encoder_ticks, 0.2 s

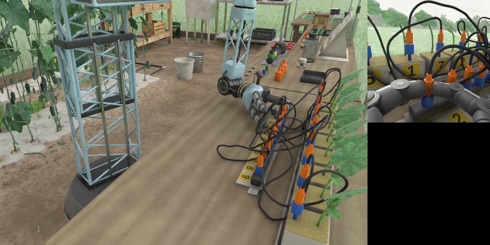R joints -37 89 2 96 44 -92 92, 727 283 64, 99 -12 -5, -12 -99 0, 5, tips 0 -16 158, 30 110 169, 0 13 161, -30 99 174. Torso joints 752. Base. Camera 1195 -618 495, -66 60 -45, 67 74 1
1624,3057,2065,3144,2549,1002,3099,5,0,-16,158,30,110,169,0,13,161,-30,99,174,752,0,0,2048

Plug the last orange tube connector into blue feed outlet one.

1624,3058,2065,3143,2549,1002,3099,23,0,-27,160,30,121,160,0,23,160,-30,121,160,751,0,0,2048
